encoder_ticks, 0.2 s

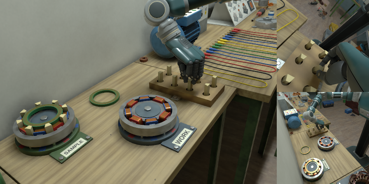R joints 91 39 -104 84 117 -105 -136, 469 -183 59, 0 -1 -100, -100 -3 0, 1, tips 15 35 124, 16 59 125, 6 44 74, -10 40 66, -22 39 59. Torso joints 606. Base. Camera 180 420 418, 54 -66 -51, -79 -60 -6
3085,2497,866,3009,3377,856,499,1,15,35,124,16,59,125,6,44,74,-10,40,66,-22,39,59,606,0,0,2048

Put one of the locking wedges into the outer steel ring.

3089,2498,869,3011,3380,851,502,0,16,46,121,18,48,122,6,44,71,-10,40,63,-21,39,57,606,0,0,2048
